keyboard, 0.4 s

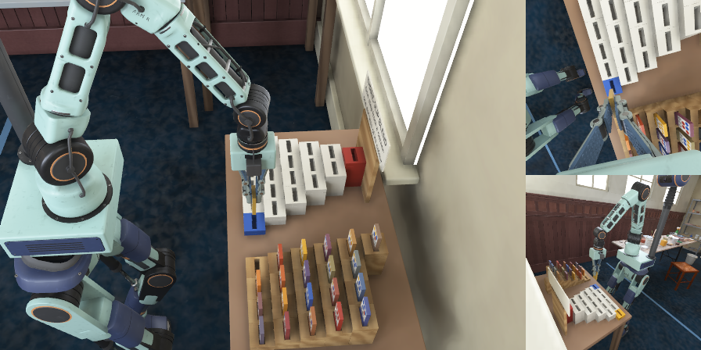R -17 1008 763, 0 100 -1, 100 0 6, 8. Base. Camera 1153, 0 78 63, 100 0 0

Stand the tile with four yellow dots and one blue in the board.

> a7 w91 x7
